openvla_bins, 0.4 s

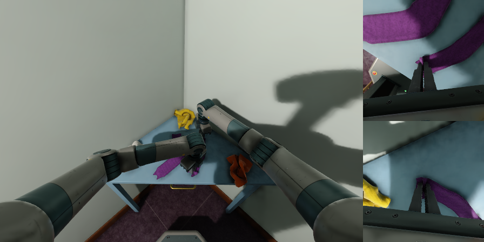R 118 106 947, 0 66 75, 23 73 -64, 8. L 56 259 814, 0 66 75, 71 -53 46, 4. Base. Head 0 49. Camera 1597, 0 -66 -75

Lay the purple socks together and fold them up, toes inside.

124 112 108 127 129 127 5 123 110 109 128 128 128 4 128 128 128 128 128
